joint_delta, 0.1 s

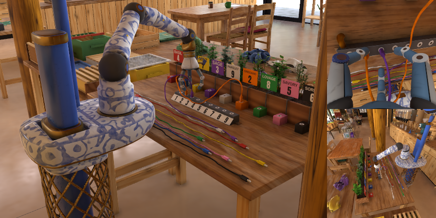R joints -47 58 -44 80 30 64 123, 555 151 907, -9 -19 -98, -53 -82 21, 65, tips 0 -41 147, 35 20 146, -35 20 146. Torso joints 576. Base. Camera -537 -1203 1505, 52 77 -38, 82 -57 -4

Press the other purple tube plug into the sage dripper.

R502447501487513513498501t500499500i500500500m500500500 B500500500
